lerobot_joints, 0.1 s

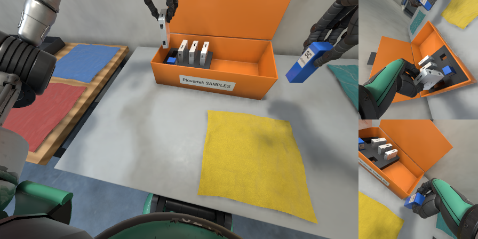R joints 124 69 -81 127 83 -86 53, 481 -202 202, -1 0 -100, 100 9 -1, 25, tips 15 28 124, 21 68 125, 4 69 125, -13 64 121, -28 66 109. L joints 98 37 -50 71 92 -86 -58, 658 178 199, 30 3 -95, -11 99 0, 15, tips 15 -33 123, 21 -64 125, 4 -64 125, -12 -63 122, -27 -61 110. Torso joints 140. Base. Head 12 44. Camera 191 17 359, 49 15 -86, 20 -98 -6
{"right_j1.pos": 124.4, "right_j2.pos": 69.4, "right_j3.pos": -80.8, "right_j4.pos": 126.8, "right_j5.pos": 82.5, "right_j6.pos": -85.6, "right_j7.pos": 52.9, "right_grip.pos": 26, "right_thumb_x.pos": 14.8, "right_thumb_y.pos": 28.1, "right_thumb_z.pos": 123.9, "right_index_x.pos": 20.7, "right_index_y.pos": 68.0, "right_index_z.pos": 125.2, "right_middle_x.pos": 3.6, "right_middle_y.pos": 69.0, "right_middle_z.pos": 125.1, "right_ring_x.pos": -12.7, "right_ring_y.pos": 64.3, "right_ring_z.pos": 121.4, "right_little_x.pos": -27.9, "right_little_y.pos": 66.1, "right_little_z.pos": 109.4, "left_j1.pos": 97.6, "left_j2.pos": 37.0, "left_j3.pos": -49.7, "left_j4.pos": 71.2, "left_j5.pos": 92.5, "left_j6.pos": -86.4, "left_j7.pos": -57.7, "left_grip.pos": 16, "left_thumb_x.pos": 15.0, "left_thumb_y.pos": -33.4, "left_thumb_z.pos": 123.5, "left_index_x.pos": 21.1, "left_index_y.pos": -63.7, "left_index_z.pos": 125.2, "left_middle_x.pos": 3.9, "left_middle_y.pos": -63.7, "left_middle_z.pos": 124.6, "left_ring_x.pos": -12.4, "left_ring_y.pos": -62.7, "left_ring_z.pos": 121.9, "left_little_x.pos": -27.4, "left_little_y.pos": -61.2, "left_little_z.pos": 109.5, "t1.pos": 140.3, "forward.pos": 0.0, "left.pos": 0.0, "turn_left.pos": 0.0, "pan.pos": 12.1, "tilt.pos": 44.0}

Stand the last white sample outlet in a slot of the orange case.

{"right_j1.pos": 124.4, "right_j2.pos": 69.5, "right_j3.pos": -80.8, "right_j4.pos": 126.8, "right_j5.pos": 82.6, "right_j6.pos": -85.6, "right_j7.pos": 52.9, "right_grip.pos": 11, "right_thumb_x.pos": 15.4, "right_thumb_y.pos": 41.3, "right_thumb_z.pos": 120.1, "right_index_x.pos": 20.1, "right_index_y.pos": 59.9, "right_index_z.pos": 123.0, "right_middle_x.pos": 4.1, "right_middle_y.pos": 64.4, "right_middle_z.pos": 124.0, "right_ring_x.pos": -12.7, "right_ring_y.pos": 64.2, "right_ring_z.pos": 121.5, "right_little_x.pos": -27.9, "right_little_y.pos": 65.9, "right_little_z.pos": 109.4, "left_j1.pos": 101.0, "left_j2.pos": 30.6, "left_j3.pos": -50.1, "left_j4.pos": 57.9, "left_j5.pos": 93.2, "left_j6.pos": -89.2, "left_j7.pos": -69.2, "left_grip.pos": 0, "left_thumb_x.pos": 14.7, "left_thumb_y.pos": -47.3, "left_thumb_z.pos": 118.6, "left_index_x.pos": 20.7, "left_index_y.pos": -54.0, "left_index_z.pos": 122.3, "left_middle_x.pos": 4.0, "left_middle_y.pos": -60.9, "left_middle_z.pos": 123.6, "left_ring_x.pos": -12.1, "left_ring_y.pos": -59.9, "left_ring_z.pos": 121.0, "left_little_x.pos": -27.4, "left_little_y.pos": -61.1, "left_little_z.pos": 109.5, "t1.pos": 140.3, "forward.pos": -0.2, "left.pos": 0.0, "turn_left.pos": 0.0, "pan.pos": 12.1, "tilt.pos": 43.9}
